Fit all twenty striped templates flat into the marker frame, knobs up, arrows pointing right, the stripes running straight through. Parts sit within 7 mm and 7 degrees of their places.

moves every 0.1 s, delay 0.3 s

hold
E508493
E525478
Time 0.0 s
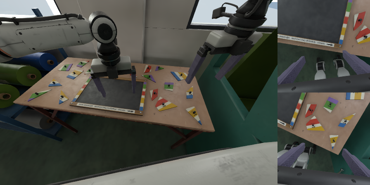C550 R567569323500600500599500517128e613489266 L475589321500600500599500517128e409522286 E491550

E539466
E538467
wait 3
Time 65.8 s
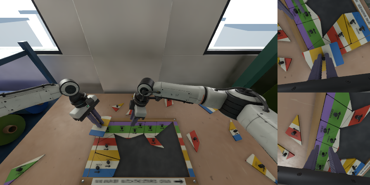C542 R493626326474596499505500400032e580557298 L450626317525597492470500405012e378550272 E500542

R535499530500516499500 L550499481500498499500
R534500529500516500500 L550500481500497499500
R534500529501516500500 L549500482
R535500530501517500500 L549499482500498500500
R535500530500517500500 L549499482500498500500e540503523
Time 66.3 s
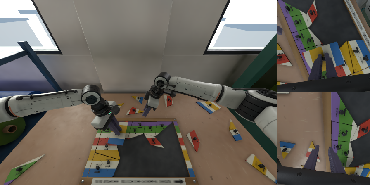C542 R512626343475597506474499403032e590555295 L478626306525597494474500403012e391553284 E500542

R534500529500516500500 L550500481500498499500e542504520
R535500529500516499500 L550500482500498499500e543506517
R535500529501516499500 L549500481500497500500e546505515
R534500530501516500500 L549499481
R535500530500517500500 L550499482500498499500
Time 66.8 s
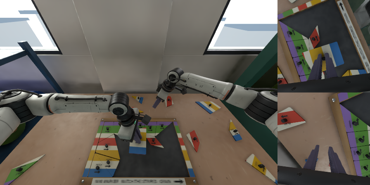C542 R531626359478597514446499416032e595555293 L505626296525597494478500403012e413557296 E500542

R534500530500517499500 L550499481500498499500
R533501529501516499500 L548501482500498499500
R532502527501515500500 L545504482500498499500
R527507523501513500500 L538509485500498499500
R520513517501509499500 L529513489
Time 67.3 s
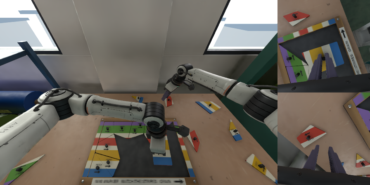C542 R550626375484597520422500437032e592554294 L532626286525597495482500402012e441559300 E500542

R512513510500505499500 L517513494
R505507505 L507506498
R500501502501501500500
hold
hold
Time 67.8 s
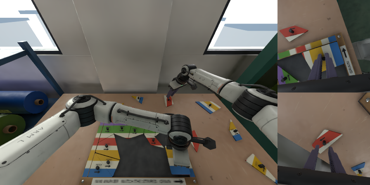C542 R559631383487597522414499449032e587555296 L546631281525597496484500401012e454563297 E500542

R501507499500500499500 L499509499501499500500
R501514499 L499516498
R501516499 L500514498e501503499
R501514500 L500508500
R500512500 L501504499
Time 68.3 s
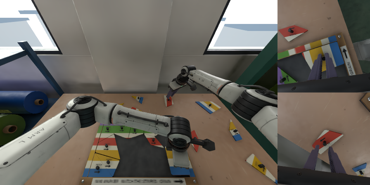C542 R560634383487597522414500450032e586557296 L546635280526597497485501401012e455565296 E500542

R499509500 L501502498
R499506500 L501502498
L500502499
L500501500
hold
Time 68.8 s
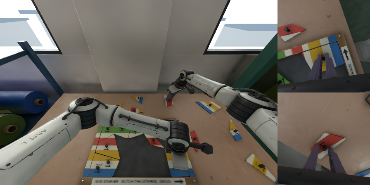C542 R560639383487597522414500450032e585559296 L546637280526597497485501401012e455565296 E500542

hold
R501501500500500500468 L500501500500500500520
hold
R500500500
hold
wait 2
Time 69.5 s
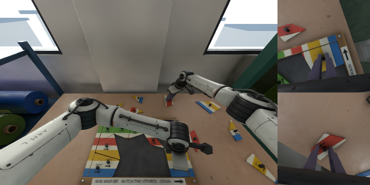C542 R560640383487597523414501450032e584559296 L546638280526597496485501401012e455565296 E500542

hold
hold
R500494500 L500493500
R500483500 L500483501500501500500
R500475500 L497476507501503502500
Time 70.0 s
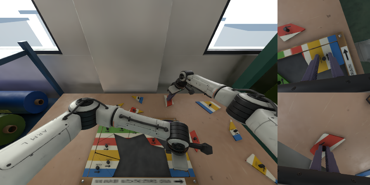C542 R560640383487597523414500450011e584559296 L546638280526597497485501401032e455565296 E500542

R499473500 L493474516501507503500
R500478500 L488479528501512505500
R500484500 L482489541502516508500
R500491500 L479497550503520510500
R500496500 L477500555505522510500
